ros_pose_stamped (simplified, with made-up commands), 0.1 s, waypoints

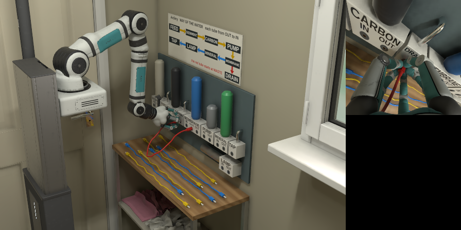R 602 65 1004, 88 0 -48, -15 -95 -27, 10, tips 0 -14 142, 12 -6 142, 5 10 141, -8 12 146, -16 1 147. Base. Camera -578 -1834 1956, 48 79 -38, 85 -52 -1
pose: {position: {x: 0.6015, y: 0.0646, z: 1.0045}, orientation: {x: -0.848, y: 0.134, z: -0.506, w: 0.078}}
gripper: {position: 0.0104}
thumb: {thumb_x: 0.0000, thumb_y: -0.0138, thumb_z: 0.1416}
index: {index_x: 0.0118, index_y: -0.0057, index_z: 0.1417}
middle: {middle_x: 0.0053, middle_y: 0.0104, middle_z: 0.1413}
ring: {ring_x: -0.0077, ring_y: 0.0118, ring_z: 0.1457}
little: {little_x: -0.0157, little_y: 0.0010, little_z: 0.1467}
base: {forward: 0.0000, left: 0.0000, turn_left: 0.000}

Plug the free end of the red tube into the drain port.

pose: {position: {x: 0.6075, y: 0.0652, z: 1.0036}, orientation: {x: -0.848, y: 0.136, z: -0.506, w: 0.079}}
gripper: {position: 0.0101}
thumb: {thumb_x: 0.0000, thumb_y: -0.0139, thumb_z: 0.1416}
index: {index_x: 0.0141, index_y: -0.0061, index_z: 0.1423}
middle: {middle_x: 0.0055, middle_y: 0.0115, middle_z: 0.1411}
ring: {ring_x: -0.0066, ring_y: 0.0112, ring_z: 0.1445}
little: {little_x: -0.0140, little_y: 0.0002, little_z: 0.1456}
base: {forward: 0.0004, left: 0.0000, turn_left: 0.000}
